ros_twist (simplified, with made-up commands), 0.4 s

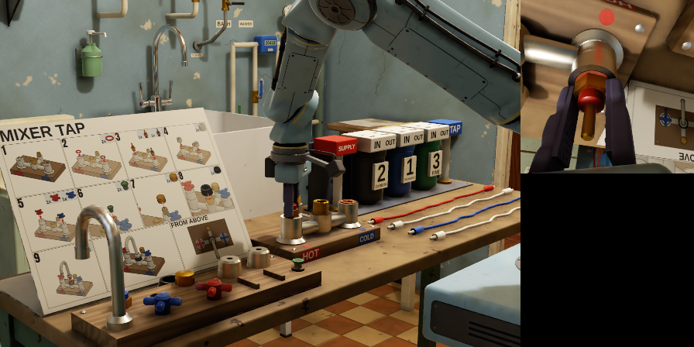R 543 92 67, 0 0 -100, -45 89 0, 23. Base. Camera -325 1041 399, 69 -69 -20, -71 -71 0

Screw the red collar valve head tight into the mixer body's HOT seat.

twist: {linear: {x: 0.007, y: 0.004, z: 0.001}, angular: {x: 0.00, y: 0.01, z: -0.58}}
gripper: {position: 0.014}
cmd_vel: {linear: {x: 0.000, y: 0.000}, angular: {z: 0.000}}
